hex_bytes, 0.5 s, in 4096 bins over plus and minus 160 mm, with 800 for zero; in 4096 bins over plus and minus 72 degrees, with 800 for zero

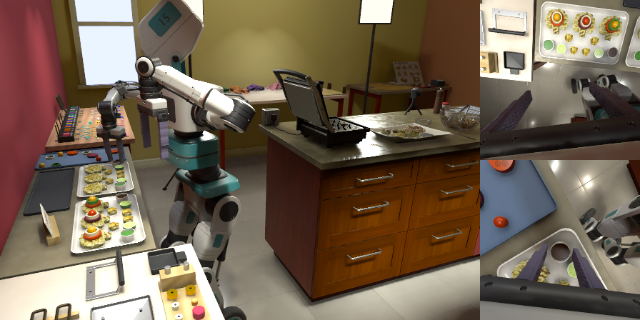R -593 606 1672, 3 99 10, 95 0 -32, 55. L -269 371 1122, 0 100 0, -57 0 82, 128. Base. Camera 648, 0 34 94, 100 0 0

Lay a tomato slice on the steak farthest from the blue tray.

B755336F67FB7C3801798800800800800800800000800800800
